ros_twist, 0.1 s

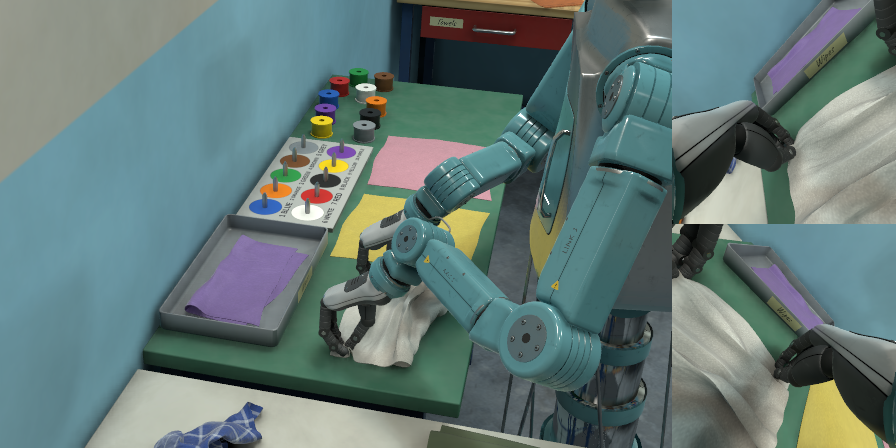R 385 -28 15, 0 -4 -100, 100 -8 0, 0, tips 16 48 123, 21 62 125, 4 52 125. L 411 161 16, 1 4 -100, -100 1 -1, 0, tips 17 -43 122, 21 -57 126, 4 -50 125. Base. Camera 229 1361 917, 14 -86 -49, -98 -18 2

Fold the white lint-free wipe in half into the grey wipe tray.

right_twist: {linear: {x: -0.005, y: 0.003, z: 0.014}, angular: {x: 0.00, y: 0.00, z: 0.00}}
right_gripper: {position: 0.000}
right_thumb: {thumb_x: 0.000, thumb_y: 0.000, thumb_z: 0.000}
right_index: {index_x: 0.000, index_y: 0.000, index_z: 0.000}
right_middle: {middle_x: 0.000, middle_y: 0.000, middle_z: 0.000}
left_twist: {linear: {x: -0.001, y: -0.006, z: 0.013}, angular: {x: 0.00, y: 0.00, z: 0.00}}
left_gripper: {position: 0.000}
left_thumb: {thumb_x: 0.000, thumb_y: 0.000, thumb_z: 0.000}
left_index: {index_x: 0.000, index_y: 0.000, index_z: 0.000}
left_middle: {middle_x: 0.000, middle_y: 0.000, middle_z: 0.000}
cmd_vel: {linear: {x: 0.000, y: 0.000}, angular: {z: 0.00}}
